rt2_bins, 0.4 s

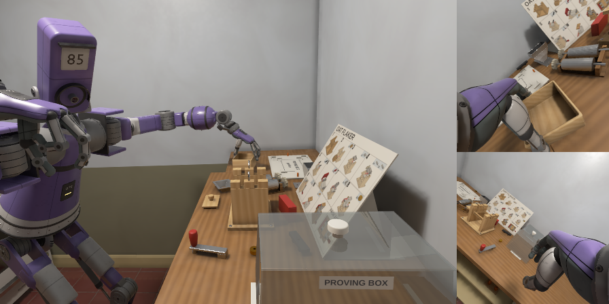R 490 -339 319, 19 9 -98, 89 41 21, 38, tips 15 20 124, 24 73 125, 6 73 125, -10 41 66. L 536 560 79, 0 1 -100, -100 -7 0, 91, tips 14 9 124, 22 -100 126, 4 -94 125, -13 -93 122. Base. Camera 902 -658 437, -34 91 -25, 94 34 -6

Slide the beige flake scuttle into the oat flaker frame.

0 128 128 128 128 128 128 153 128 128 128 128 128 128 128 128 128 128 128 128 116 72 140 127 128 149 53 128 128 128 128 128 128 128 128 128 128 128 128 128 128 128
